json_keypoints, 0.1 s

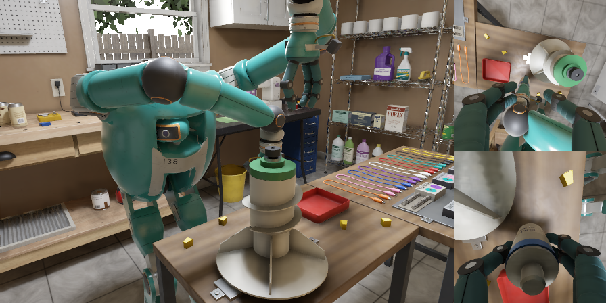R 409 132 75, -1 0 -100, -100 0 1, 48, tips 0 -32 145, 12 32 146, -12 34 146. L 518 123 363, -1 0 -100, 16 -99 -1, 42, tips 0 30 145, 12 -29 146, -12 -29 146. Base. Camera 993 -393 459, -80 53 -29, 56 83 -3
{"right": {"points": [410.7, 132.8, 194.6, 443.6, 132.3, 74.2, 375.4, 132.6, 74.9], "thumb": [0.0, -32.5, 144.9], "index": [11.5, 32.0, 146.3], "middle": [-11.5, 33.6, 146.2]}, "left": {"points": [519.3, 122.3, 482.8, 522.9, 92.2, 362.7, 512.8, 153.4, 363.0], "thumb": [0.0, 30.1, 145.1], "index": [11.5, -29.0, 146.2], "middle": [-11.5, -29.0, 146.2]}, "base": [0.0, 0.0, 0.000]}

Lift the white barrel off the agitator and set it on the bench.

{"right": {"points": [408.0, 134.6, 173.0, 433.7, 134.5, 52.7, 380.5, 134.7, 53.2], "thumb": [0.0, 7.9, 127.1], "index": [11.5, -0.5, 135.4], "middle": [-11.5, -0.2, 135.3]}, "left": {"points": [536.5, 70.6, 471.0, 535.3, 39.4, 351.0, 536.5, 101.6, 351.0], "thumb": [0.0, 30.4, 145.2], "index": [11.5, -29.1, 146.1], "middle": [-11.5, -29.1, 146.1]}, "base": [-0.2, 0.3, 0.000]}
